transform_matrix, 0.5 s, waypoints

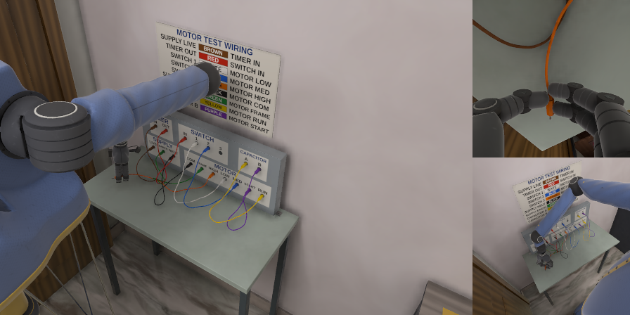R 597 108 42, -7 8 -99, -76 -65 0, 1, tips 0 -15 159, 15 4 160, -15 13 161. Camera -417 -861 1178, 73 30 -61, 40 -91 3
matrix: 0.650 -0.757 -0.071 0.597 -0.753 -0.653 0.079 0.108 -0.107 0.002 -0.994 0.042; gripper: 0.001; thumb: 0.000 -0.015 0.159; index: 0.015 0.004 0.160; middle: -0.015 0.013 0.161

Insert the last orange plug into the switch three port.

matrix: 0.578 -0.813 -0.067 0.593 -0.809 -0.582 0.084 0.094 -0.108 0.006 -0.994 0.089; gripper: 0.000; thumb: 0.000 -0.001 0.150; index: 0.015 -0.007 0.153; middle: -0.015 -0.001 0.153
